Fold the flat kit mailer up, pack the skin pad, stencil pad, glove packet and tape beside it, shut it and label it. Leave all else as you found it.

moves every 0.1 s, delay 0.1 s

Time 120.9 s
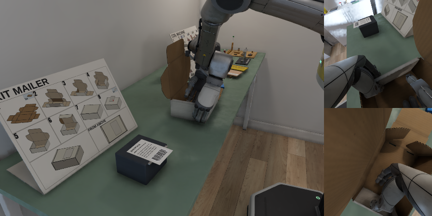C526 R524604491449555434524583550052t513517634i525584635m507585635r489585631e591504560 L533613470491592538540468586006t516463634i524441635m507440635r488440631e544494421

R499498496509497496500 L491498477499498500500t501484495e499497485
R499498496508497496500 L491498478499497501500t501484495e498499484
R498498496508497497500 L491498479t501485495e496505478
R499499496507497497500 L492499481499498501500t501485495e494510475
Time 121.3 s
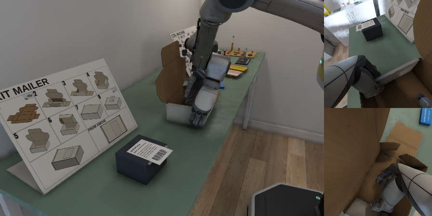C526 R524604489455565439527575561052t513517634i525584635m507585635r489585631e588502554 L529613460489593536537470588006t516463634i524442635m507440635r488440631e544492414

Lt501485495
L499499497500499500500t500484495
Lt500485495
Lt500485495
